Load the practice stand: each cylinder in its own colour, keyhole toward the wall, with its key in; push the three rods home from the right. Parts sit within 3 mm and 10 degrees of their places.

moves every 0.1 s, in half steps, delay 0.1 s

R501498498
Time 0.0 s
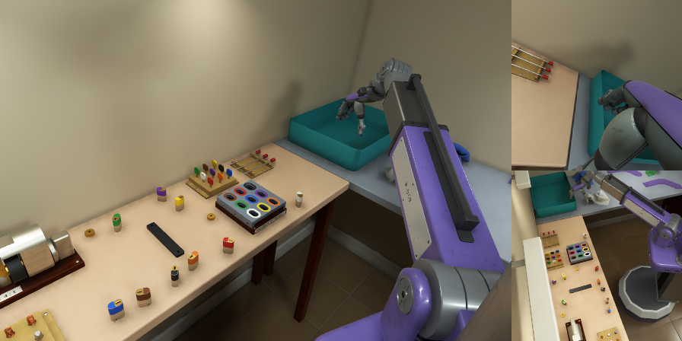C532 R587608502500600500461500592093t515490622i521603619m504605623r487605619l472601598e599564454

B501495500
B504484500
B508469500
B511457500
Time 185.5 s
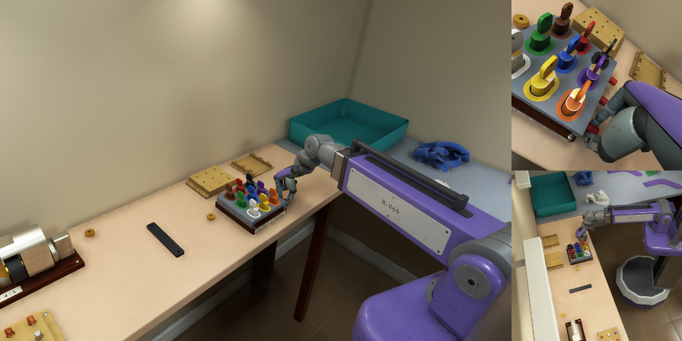C532 R537661464509598480432521570000t515536622i516559622m507533570r493529564l483531557e567605436

hold
R501498498
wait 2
Rt502508498i501494499r500500499l501500500
R503498499t501500500i500499500r500499500l500500499
Rt500499500i500501500r499500500l500500501
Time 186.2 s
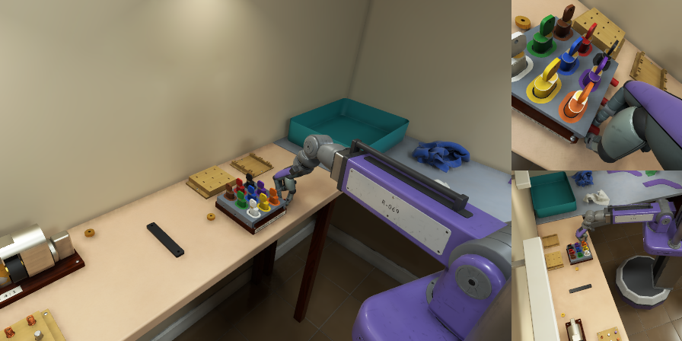C532 R537661464509598480432521570000t514536622i516560622m507533570r493529564l483531557e567605436

Rr500501500l500500501
Rt500500499i500501500r500501500
Rt500499499i500501500
Rt500495500i499505501m500500501
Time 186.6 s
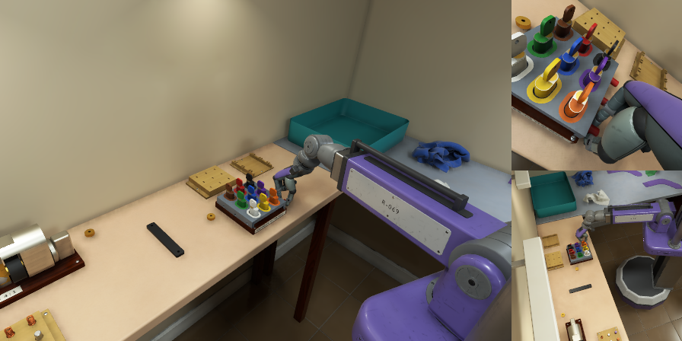C532 R537661464509598480432521570000t514534622i516561622m507533571r493529565l483531557e567605436

Rt500492500i499508501m500502505r499500503l500500502
Rt500490500i499510501m500501510r499499506l500500509
Rt501490500i500510500m500500509r499501510l500500506
Rm500502509l500501509
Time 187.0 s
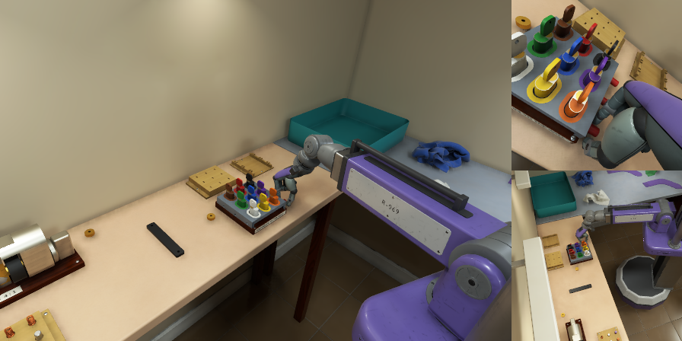C532 R537661464509598480432521570011t514526622i515570623m507534577r492529569l483531561e567605436

Rm499502507
Rr500502504l500502506
Rm500501503l500501502
Rl500501502
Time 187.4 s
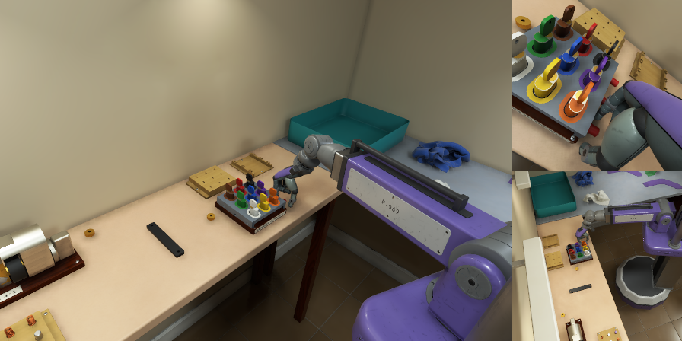C532 R537661464509598480432521570020t515520622i515575623m506536586r492531577l482532568e567605436

Rl500500502
hold
hold
R502486501
R502464501
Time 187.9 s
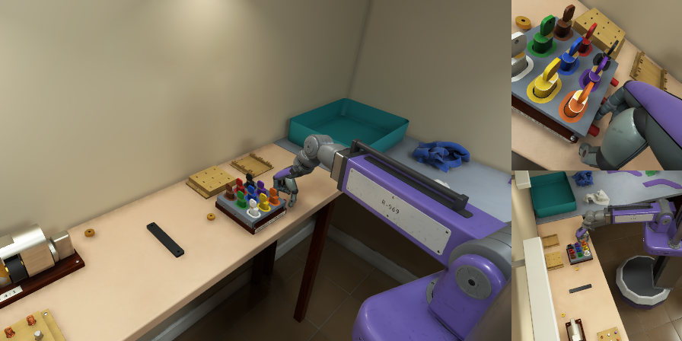C532 R537661464509598480432521570020t515520622i515575623m507536586r492532578l482532570e567605436

R507438513
R515416535
R520406554
R524404565
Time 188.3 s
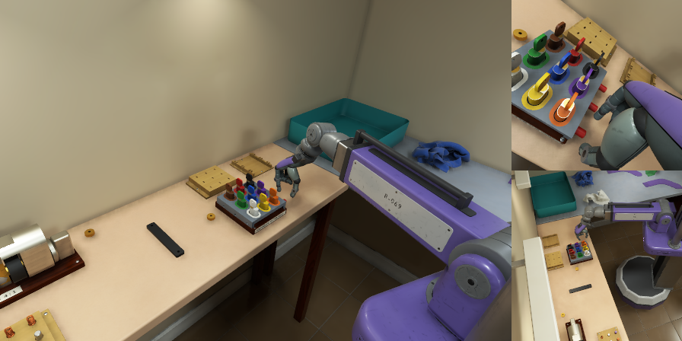C532 R539648469509598480432521570021t515520622i515575623m507536586r492532578l482532570e568593441

R522418560
R516438545
R511462526
R505482512
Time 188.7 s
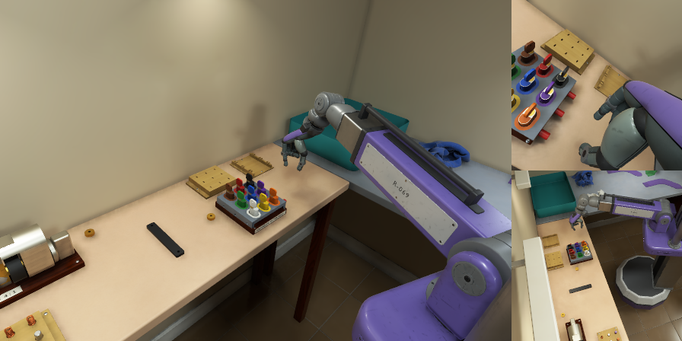C532 R542633480509598480432521570021t515520622i515575623m507536586r492532578l482532570e570582450

hold
hold
hold
hold
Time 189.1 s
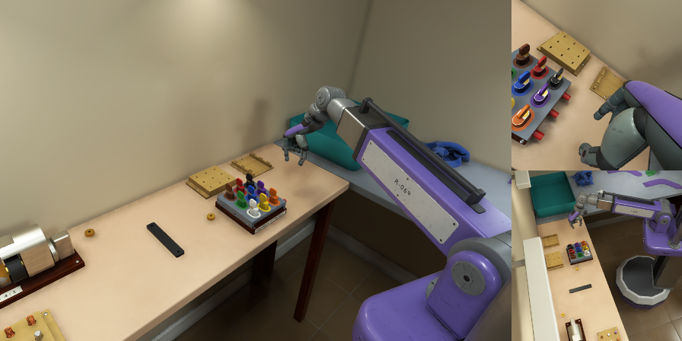C532 R543632480509598480432521570021t515520622i515575623m507536586r492532578l482532570e570582451

hold
R503500499
hold
hold
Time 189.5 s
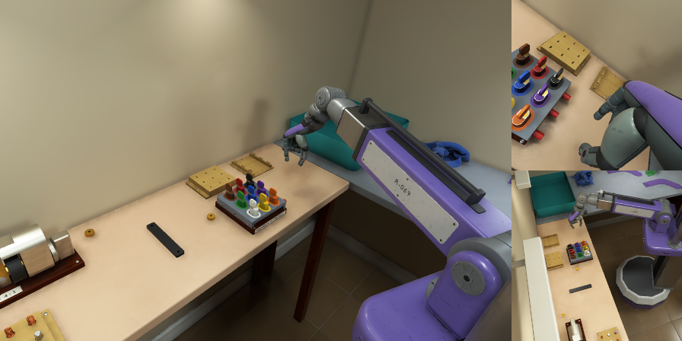C532 R543632480509598480432521570021t515520622i515575623m507536586r492532578l482532570e570582451

hold
hold
hold
hold
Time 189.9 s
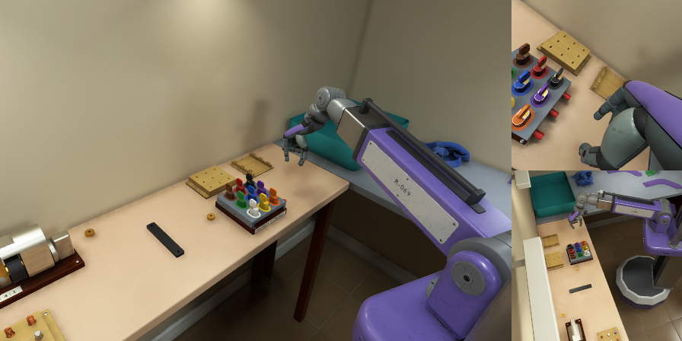C532 R543632480509598480432521570021t515520622i515575623m507536586r492532578l482532570e570582451

done
